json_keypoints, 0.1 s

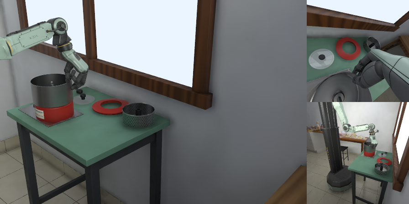R 584 136 150, -27 21 -94, 77 -54 -34, 2, tips 19 41 149, 31 63 150, 7 62 150, -13 52 67. Base. Camera 123 -1232 665, 50 77 -39, 84 -54 1
{"arm": {"points": [616.6, 110.8, 262.7, 575.7, 141.4, 153.6, 592.7, 129.6, 146.1], "thumb": [18.9, 41.2, 148.8], "index": [30.9, 62.7, 150.3], "middle": [6.8, 62.0, 149.6], "ring": [-13.5, 51.9, 67.4]}, "base": [0.0, 0.0, 0.000]}

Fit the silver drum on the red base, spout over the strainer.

{"arm": {"points": [616.9, 110.7, 270.4, 574.9, 142.1, 161.8, 593.5, 129.2, 153.6], "thumb": [18.8, 39.3, 148.3], "index": [30.9, 66.1, 150.4], "middle": [6.8, 65.7, 149.7], "ring": [-13.5, 52.0, 67.4]}}
